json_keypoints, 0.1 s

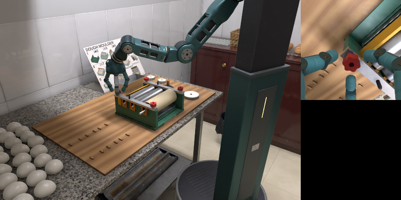R 274 502 151, 0 0 -100, -79 -62 0, 47, tips 0 -32 152, 27 16 152, -28 16 152. Base. Camera -789 870 644, 80 -41 -44, -46 -89 -1
{"arm": {"points": [273.3, 502.1, 271.2, 299.8, 523.2, 151.4, 247.3, 481.8, 151.1], "thumb": [0.0, -31.8, 152.3], "index": [27.0, 15.6, 152.3], "middle": [-27.9, 16.1, 152.5]}, "base": [0.0, 0.0, 0.000]}

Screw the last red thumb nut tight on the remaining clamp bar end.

{"arm": {"points": [273.8, 499.8, 272.3, 300.1, 521.1, 152.5, 247.9, 480.2, 152.1], "thumb": [0.0, -31.9, 152.3], "index": [26.9, 16.1, 152.4], "middle": [-28.0, 15.6, 152.1]}}
